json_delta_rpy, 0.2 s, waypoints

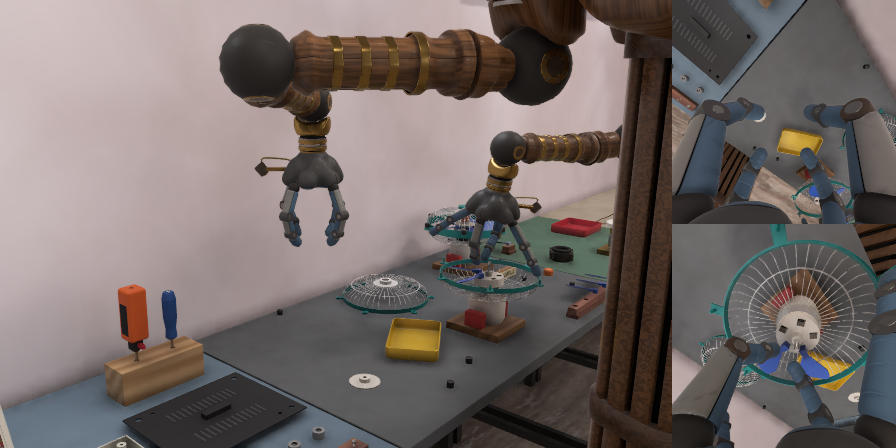R 491 -27 185, 16 8 -98, -41 91 0, 23, tips 0 -21 178, 144 0 159, 0 21 178, -145 0 158. L 499 439 298, -1 0 -100, 93 36 -1, 82, tips 0 51 178, 51 0 178, 0 -51 178, -51 0 178. Base. Camera -731 1031 653, 86 -45 -24, -47 -89 0

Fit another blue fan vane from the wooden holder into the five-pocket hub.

{"right": {"position": {"x": -6.8, "y": -17.5, "z": 34.7}, "rotation": {"roll": -0.1, "pitch": 0.2, "yaw": 0.0}, "thumb": {"thumb_x": 0.0, "thumb_y": 0.2, "thumb_z": 0.0}, "index": {"index_x": 2.1, "index_y": -0.1, "index_z": -2.0}, "middle": {"middle_x": 0.0, "middle_y": -0.1, "middle_z": 0.1}, "ring": {"ring_x": -0.7, "ring_y": 0.0, "ring_z": -0.3}}, "left": {"position": {"x": -0.1, "y": 0.2, "z": -0.1}, "thumb": {"thumb_x": 0.0, "thumb_y": 0.1, "thumb_z": 0.0}, "index": {"index_x": 1.0, "index_y": 0.0, "index_z": -0.1}, "middle": {"middle_x": 0.0, "middle_y": 0.1, "middle_z": 0.0}, "ring": {"ring_x": 0.4, "ring_y": 0.0, "ring_z": -0.1}}, "base": {"forward": -0.1, "left": 0.0, "turn_left": 0.0}}
